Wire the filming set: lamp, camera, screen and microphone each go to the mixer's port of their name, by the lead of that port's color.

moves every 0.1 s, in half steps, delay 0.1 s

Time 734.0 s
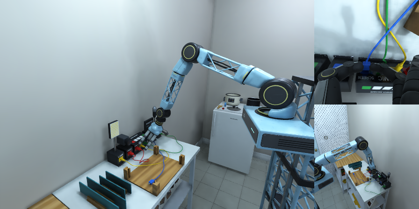C516 R490666558466593516451497413014t500480657i530625656m500517660r470626655e557496526

hold
R483500514
R481500514
R481502514
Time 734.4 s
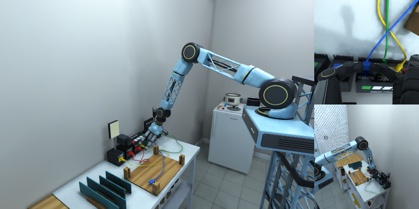C516 R490666558466593516451497413014t500480657i530621660m500517660r470627654e557496526

R484506513
R484506513i500507494r500498502
R484504513r500497503
Rr500496504
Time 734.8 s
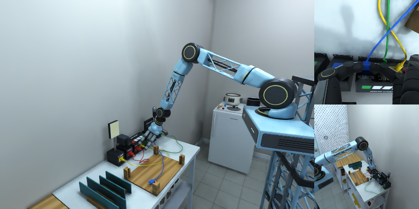C516 R490666558465592516452497412014t500480657i530623659m500517660r470627654e557497526

R484502513i500502498r500495505
Ri500501499r500494505
Rr500494505
hold
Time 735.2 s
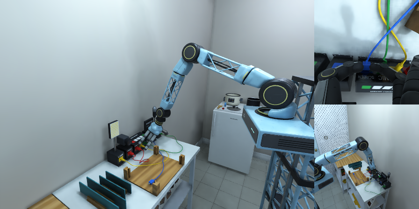C516 R490666558465592516452497412014t500480657i530625657m500517660r470627655e558497527

R485502511t500516490m500473483r500500501
R491502507t500506497i500501499m500489495
R496502505t500499500i500501500m500499500
R497502503m500500501
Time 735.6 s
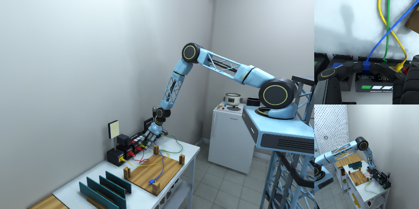C516 R490666558465592516452497412014t500480657i530624657m500517660r470627655e557496526

R497502503t500499500m500501500
Rt500499500
R497500503t500497500m500502500
R497490501t500495500m500505500r500498502
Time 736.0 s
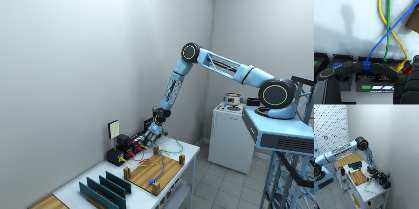C516 R490666558465592516452498412019t500478657i530625657m500520660r470627654e557496526

R499478502t500495500m500505499
R503462499t500498500m500503499r500497503
R505452498m500501500
R509442495
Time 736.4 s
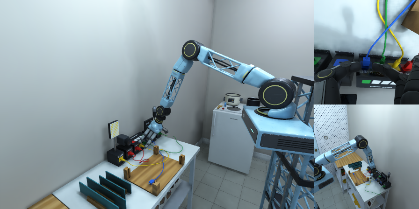C516 R490659558465592517452498412026t500474657i530625657m500524660r470624657e558490524

R513444490
R508462492m500499500r500501499
R503486497
hold
